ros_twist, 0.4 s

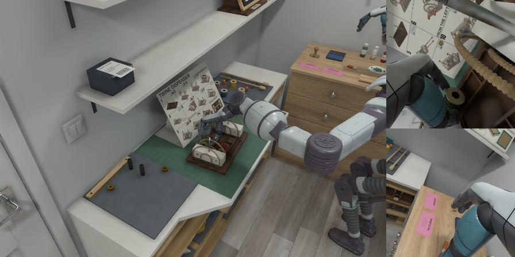R 433 -369 360, 0 0 -100, 100 0 0, 119, tips 21 -14 152, 30 130 154, 6 130 155. L 658 752 65, -19 58 -79, -95 -31 1, 21, tips 21 -29 153, 22 -86 154, 9 -56 78. Base. Camera -104 1552 1034, 57 -53 -63, -69 -72 -1

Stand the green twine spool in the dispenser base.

right_twist: {linear: {x: 0.000, y: 0.000, z: 0.000}, angular: {x: 0.00, y: 0.00, z: 0.00}}
right_gripper: {position: 0.119}
right_thumb: {thumb_x: 0.000, thumb_y: 0.000, thumb_z: 0.000}
right_index: {index_x: 0.000, index_y: 0.000, index_z: 0.000}
right_middle: {middle_x: 0.000, middle_y: 0.000, middle_z: 0.000}
left_twist: {linear: {x: -0.001, y: 0.000, z: -0.015}, angular: {x: 0.00, y: 0.00, z: 0.00}}
left_gripper: {position: 0.019}
left_thumb: {thumb_x: 0.000, thumb_y: 0.021, thumb_z: 0.004}
left_index: {index_x: -0.003, index_y: -0.019, index_z: 0.004}
left_middle: {middle_x: 0.000, middle_y: 0.000, middle_z: 0.000}
cmd_vel: {linear: {x: 0.000, y: 0.000}, angular: {z: 0.000}}
